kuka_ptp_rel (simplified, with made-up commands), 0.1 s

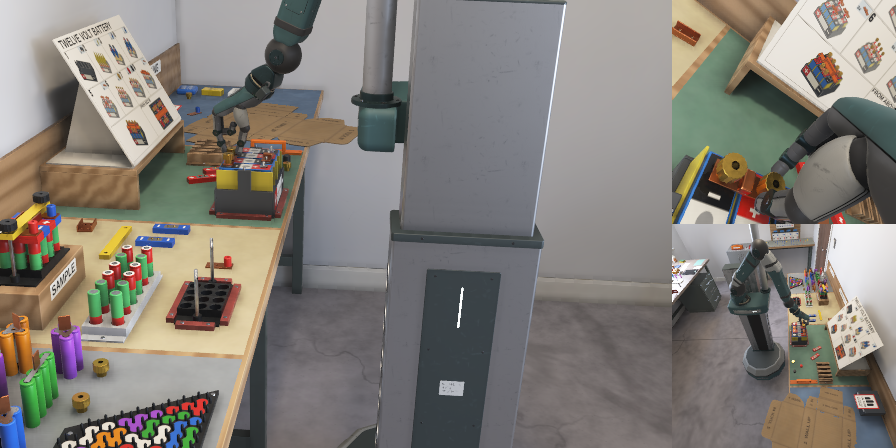R joints -74 35 125 -18 -1, 183 479 954, 1 0 -100, 27 96 1, 9, tips 15 28 125, 16 61 126, 7 45 71. Torso joints 746. Base. Camera -1415 192 1431, 93 3 -37, 5 -100 4

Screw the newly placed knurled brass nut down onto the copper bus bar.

GRIP(14.7)
SET_thumb({thumb_x -1.3, thumb_y -1.2, thumb_z -0.4})
SET_index({index_x 0.7, index_y 1.4, index_z -0.4})
